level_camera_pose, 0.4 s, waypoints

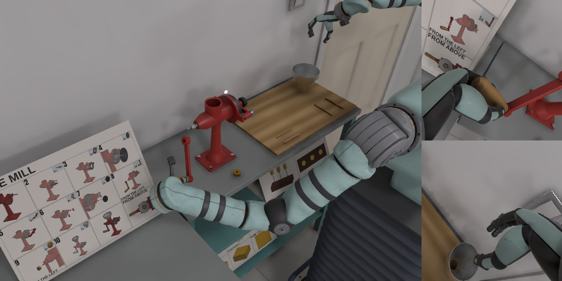R 394 667 1315, -6 99 8, -75 -10 66, 44, tips 12 11 104, 20 68 105, 5 67 105. L -83 853 780, 54 41 73, 77 -60 -23, 17, tips 12 -25 104, 20 -56 105, 5 -53 105. Base. Camera 1779, 0 67 75, 100 0 0
R599667579494599508425490566044t500500500i500500500m500500500 L479713445554541573577440477017t500500500i500500500m500500500 B500500500

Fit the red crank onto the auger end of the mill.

R599667579494600508425490566044m500501500 L486713453563513577553421470003t502480493i499508498m500511496
